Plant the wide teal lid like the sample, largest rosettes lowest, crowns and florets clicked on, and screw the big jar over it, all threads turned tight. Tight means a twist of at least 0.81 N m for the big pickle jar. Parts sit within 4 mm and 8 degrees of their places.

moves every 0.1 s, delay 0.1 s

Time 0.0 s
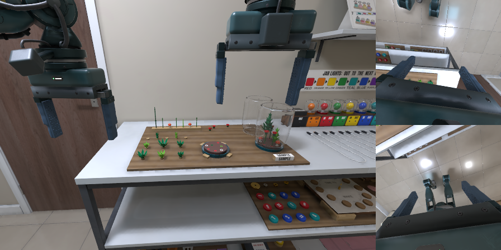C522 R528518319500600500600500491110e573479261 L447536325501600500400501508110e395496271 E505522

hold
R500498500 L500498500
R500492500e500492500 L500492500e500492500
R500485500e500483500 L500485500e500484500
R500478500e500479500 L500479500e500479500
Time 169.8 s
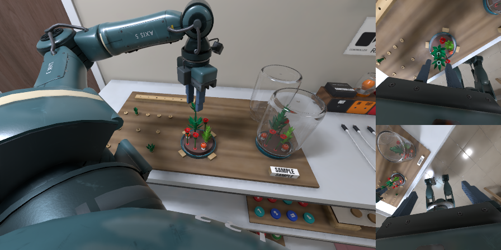C544 R583508278500600499568500427110e577470206 L504573347500600500555500416036e431534345 E547544

L500505500
L500506500
L500505500
L500504500
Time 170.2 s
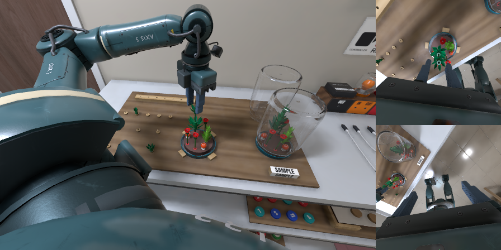C544 R583508278500600499568500427110e577470206 L504575347500600500555500416036e430534345 E547544

hold
hold
hold
L500505500
L500510500
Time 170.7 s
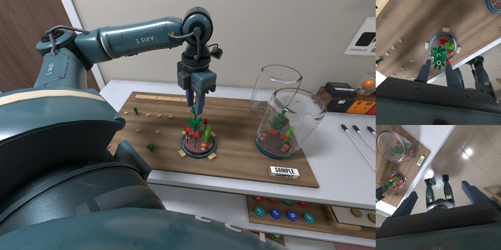C544 R583508278500600499568500427110e577470206 L504576347500600500555500416036e430535345 E547544

L500513500
L500514501
L501512501
L501510500
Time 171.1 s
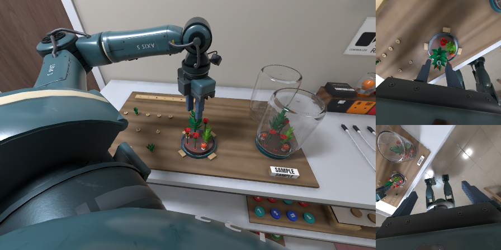C544 R583508278500600499568500427110e577470206 L504581347500600500555500416036e430536344 E547544

L500506500
L500503500500500500513
hold
hold
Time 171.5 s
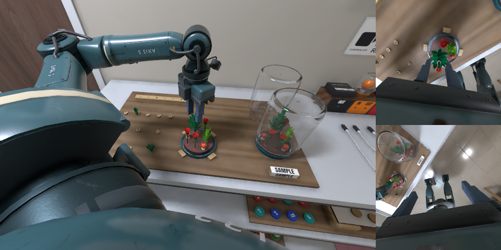C544 R583508278500600499568500427110e577470206 L504584347500600500555500416040e429537344 E547544

hold
L500498500
L500492500
L497487499500500500492
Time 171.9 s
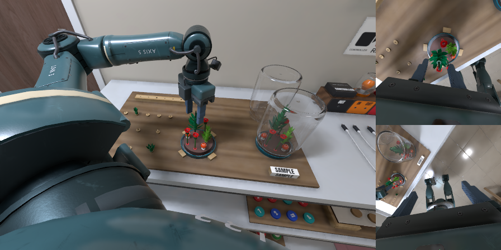C544 R583508278500600499568500427110e577470206 L504584347500600500555500416049e430536344 E547544

L484487496500499500500
L469491492500498500500
L461501490500498500500
L459512489500498500500
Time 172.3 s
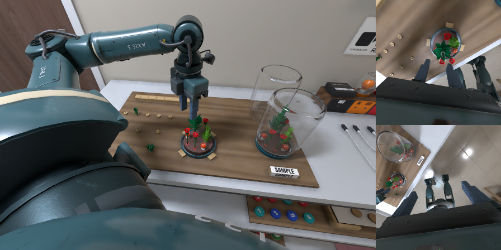C544 R583508278500600499568500427110e577470206 L495579345500600500557500418041e419537338 E547544

L461519489500498500500
L462523490500498500500
Re500500499 L464527490499497500500e467504463
L468529491e473503464
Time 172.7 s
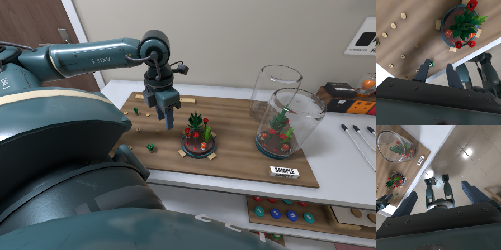C544 R583508278500600499568500427110e577470206 L480586341500600500559500419041e406538326 E547544

L474532493500498500500e480500472
L480532494500498500500e486497479
L489525497e492499490
L495517499500499500500
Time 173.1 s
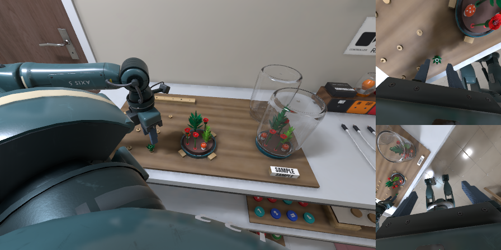C544 R583508278500600499568500427110e577470206 L468600337500600500562500421041e396538314 E547544

L499508500
L500502500
hold
hold
L500504500
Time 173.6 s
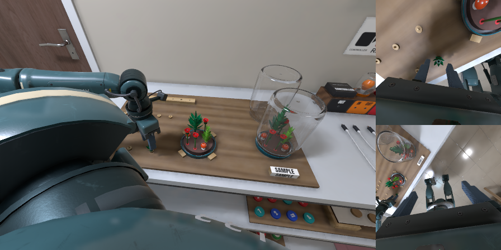C544 R583508278500600499568500427110e577470206 L466605337500600500562500422041e396538313 E547544

L501508501
L501509501
L500509500
L500507500
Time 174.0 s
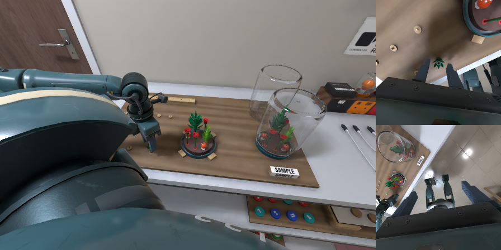C544 R583508278500600499568500427110e577470206 L466608337500600500562500422041e397537314 E547544

L500504500
L500502500
hold
hold
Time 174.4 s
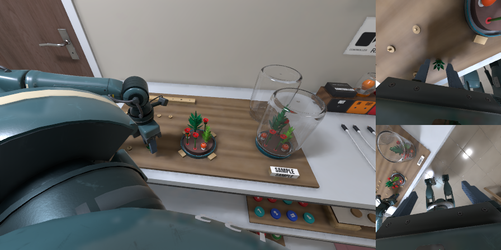C544 R583508278500600499568500427110e577470206 L466610337500600500562500422041e397537314 E547544

L500500500500500500487
hold
hold
hold
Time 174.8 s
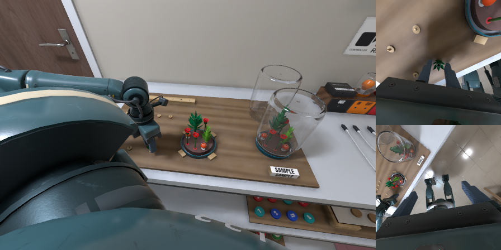C544 R583508278500600499568500427110e577470206 L466610337500600500562500422031e397537314 E547544

L500498500
L500491500500500500496
L502482501
L511473503
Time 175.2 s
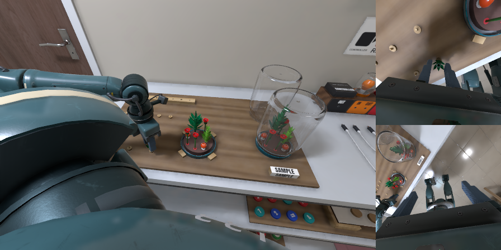C544 R583508278500600499568500427110e577470206 L466607337500600500562500422031e397537314 E547544

L520466506
L527464508
L530465509
L531466509
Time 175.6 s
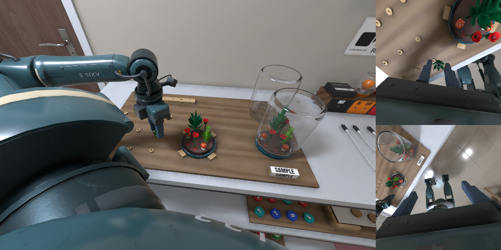C544 R583508278500600499568500427110e577470206 L476592340500600500562500422031e401538321 E547544

L532467509
L534469510501500500500
L535470510
L535473510
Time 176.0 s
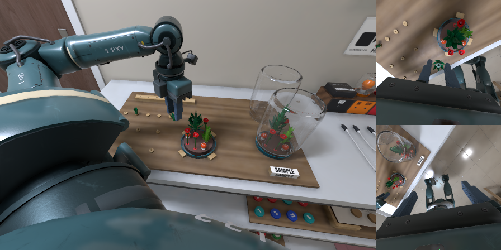C544 R583508278500600499568500427110e577470206 L491578344500600500562500422031e415537335 E547544

L533477509e536488520
L525488507e527492514
L515497504e515497507
L506502502500500500500
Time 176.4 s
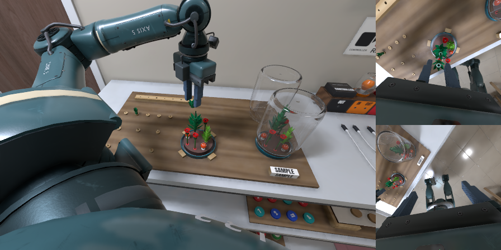C544 R583508278500600499568500427110e577470206 L503570347500600500562500422031e429534344 E547544

hold
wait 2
L500501500
L502503499
L503504499
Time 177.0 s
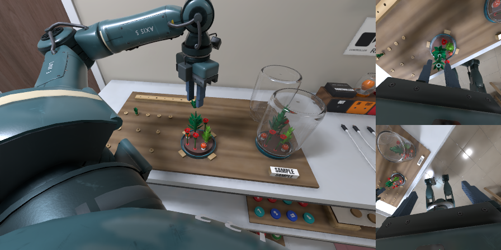C544 R583508278500600499568500427110e577470206 L504571348500600500562500422031e431534345 E547544

L502505499
L500506500
L500506500
L500506500
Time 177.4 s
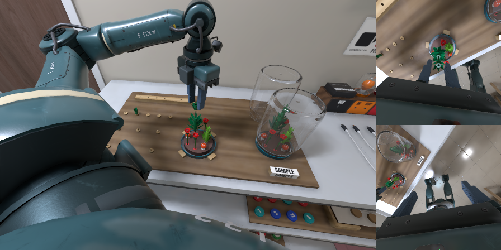C544 R583508278500600499568500427110e577470206 L505573347500600500562500422031e432534345 E547544

L500505500
L500503500
L500504500
L500505500
